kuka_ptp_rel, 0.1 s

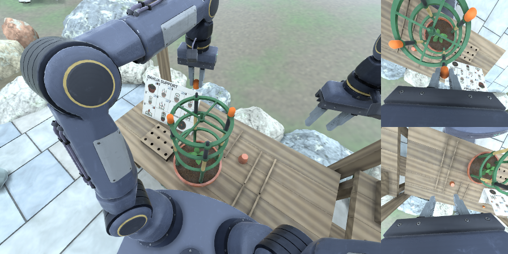R joints -42 5 -34 87 -17 91 8, 393 -259 555, 0 0 -100, 0 100 0, 46. L joints -39 25 -21 71 -10 93 19, 466 121 558, 0 0 -100, 0 100 0, 21. Torso joints 577. Base. Camera 43 19 901, 56 16 -81, 28 -96 0

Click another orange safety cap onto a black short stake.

L: PTP_REL {A1 0.12, A2 0.10, A3 0.02, A4 0.79, A5 0.02, A6 -0.90, A7 0.07}
L: GRIP(0.0)
